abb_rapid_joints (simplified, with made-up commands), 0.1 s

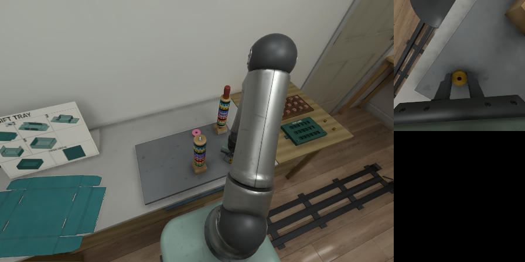R joints 31 41 0 134 -3 4 19, 338 -175 44, 0 0 -100, 73 69 0, 30. Torso joints 583. Base. Head -19 52. Camera 4 125 818, 58 -20 -79, -33 -94 0
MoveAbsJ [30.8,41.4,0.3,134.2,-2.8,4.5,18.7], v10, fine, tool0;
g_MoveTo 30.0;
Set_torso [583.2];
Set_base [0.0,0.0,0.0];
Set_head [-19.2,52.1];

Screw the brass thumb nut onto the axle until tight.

MoveAbsJ [30.1,34.5,0.6,136.3,-2.2,9.3,19.1], v300, fine, tool0;
g_MoveTo 18.1;
Set_base [0.0,-0.1,0.0];
Set_head [-19.4,52.0];
